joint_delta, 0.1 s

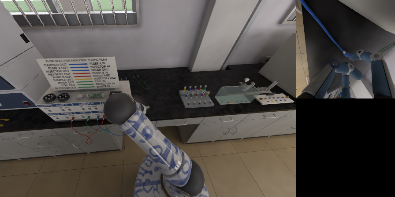R joints -58 46 -38 119 -35 -4 83, 551 147 28, 54 -12 -83, 81 -17 55, 27, tips 0 28 102, 15 9 133, -16 9 133. Torso joints 543. Base. Head -5 47. Camera 20 144 747, 68 -6 -73, -9 -100 0

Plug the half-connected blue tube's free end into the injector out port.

R496537492497512464499500t500500500i500500500m500500500 B500500500
